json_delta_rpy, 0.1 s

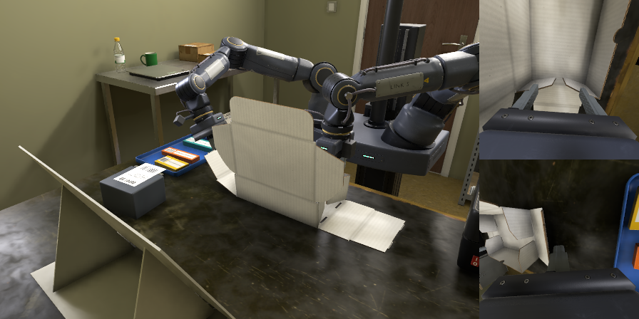R 568 -242 56, -1 51 -86, 2 -86 -51, 0. L 562 108 86, 1 0 -100, -100 -2 -1, 83. Base. Camera 1313 444 515, -70 -58 -42, -63 77 -1

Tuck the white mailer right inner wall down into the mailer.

{"right": {"position": {"x": -0.2, "y": 6.8, "z": 4.6}, "rotation": {"roll": 1.0, "pitch": -0.1, "yaw": 0.0}, "grip": 0.23}}
